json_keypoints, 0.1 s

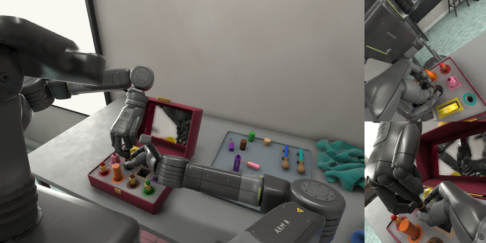R 441 86 75, -11 84 -53, 99 14 0, 9, tips 18 29 125, 16 59 125, 6 45 63, -10 43 56, -22 41 51. L 439 91 122, 0 0 -100, 100 -8 0, 11, tips 19 -34 124, 24 -58 126, 4 -61 125, -10 -43 56, -22 -42 51. Base. Camera -7 -254 559, 80 29 -53, 34 -94 0
{"right": {"points": [454.8, -15.3, 137.9, 426.8, 83.7, 74.5, 455.2, 87.6, 74.6], "thumb": [18.0, 28.6, 125.1], "index": [15.9, 59.4, 125.2], "middle": [6.5, 45.2, 62.9], "ring": [-9.8, 43.2, 55.7], "little": [-22.0, 41.4, 50.8]}, "left": {"points": [438.6, 91.2, 241.9, 454.3, 90.0, 121.9, 423.3, 92.5, 121.9], "thumb": [19.5, -33.6, 124.0], "index": [24.2, -58.0, 125.6], "middle": [4.3, -61.3, 125.0], "ring": [-10.0, -43.0, 55.8], "little": [-21.8, -41.5, 51.0]}, "base": [0.0, 0.0, 0.000]}

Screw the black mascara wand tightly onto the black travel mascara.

{"right": {"points": [456.0, -23.7, 143.2, 426.6, 75.1, 79.9, 457.3, 79.4, 79.9], "thumb": [18.0, 26.6, 124.6], "index": [16.0, 61.9, 125.1], "middle": [6.4, 45.0, 63.4], "ring": [-9.9, 42.6, 55.9], "little": [-21.6, 41.3, 50.9]}, "left": {"points": [438.8, 91.0, 252.2, 456.7, 89.6, 132.3, 421.4, 92.4, 132.2], "thumb": [17.9, -30.6, 124.0], "index": [23.7, -61.0, 125.5], "middle": [4.3, -64.3, 125.0], "ring": [-10.1, -43.3, 55.5], "little": [-21.3, -41.1, 51.3]}}
